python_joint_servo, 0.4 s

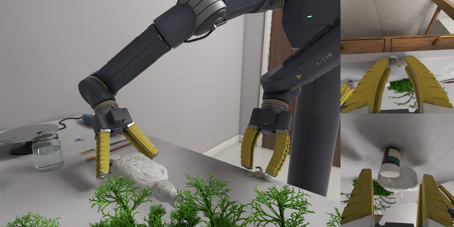R joints 77 6 124 61 76 107 -1, 645 -420 30, 22 61 -76, -94 34 0, 110. L joints 81 -12 -133 98 -164 80 -75, 482 -146 13, 53 -10 -84, 18 98 0, 39. Camera 1001 -91 281, -84 -49 -24, -50 86 -3
right.servo_j([1.343, 0.102, 2.168, 1.059, 1.333, 1.861, -0.022])
right.gripper.move(0.110)
left.servo_j([1.415, -0.215, -2.325, 1.706, -2.866, 1.392, -1.315])
left.gripper.move(0.039)

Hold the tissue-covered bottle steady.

right.servo_j([1.335, 0.097, 2.170, 1.052, 1.350, 1.847, -0.013])
left.servo_j([1.411, -0.226, -2.338, 1.692, -2.855, 1.382, -1.308])
left.gripper.move(0.038)
